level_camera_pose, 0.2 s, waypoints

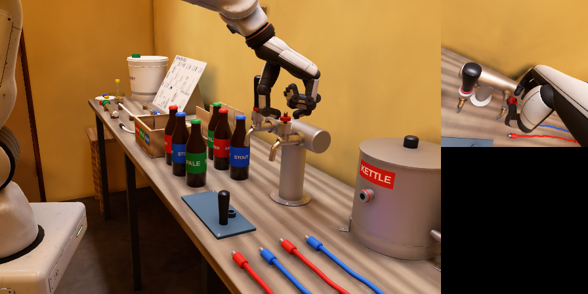R 158 225 892, -1 100 -1, 98 1 17, 14, tips 25 42 155, 24 91 157, 9 62 105, -14 57 93, -30 56 85. Base. Camera 467, 0 31 95, 100 -1 0
R539556473499600499598501517014t500500500i500500500m500500500r500500500l500500500 B500500500

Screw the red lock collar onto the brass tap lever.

R540556473500600500592500539014
